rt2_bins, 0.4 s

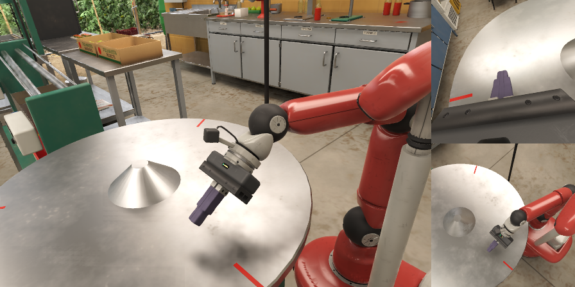R 163 504 909, 6 80 -59, 100 -7 1, 0. Camera -202 722 1292, 70 -53 -48, -64 -77 -8

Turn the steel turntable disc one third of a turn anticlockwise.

0 124 141 120 122 130 124 255
